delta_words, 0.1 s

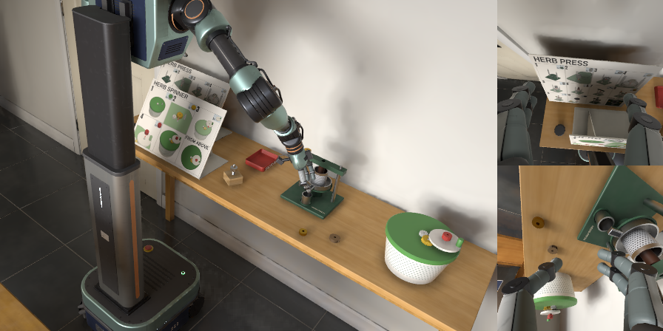R 312 921 1303, 47 88 -2, 18 -7 98, 52, tips 0 -35 145, 12 34 146, -12 34 147. L -270 700 1924, 28 87 41, 82 0 -57, 126, tips 0 75 145, 12 -74 147, -12 -74 147. Base. Camera 1862, 6 55 83, 100 -10 0

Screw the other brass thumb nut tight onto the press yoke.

R left 3 down 21 near 55 tipnear 10 ccw 15 tipleft 4 open 1t500500500i500500500m500500500 L right 0 B500500500
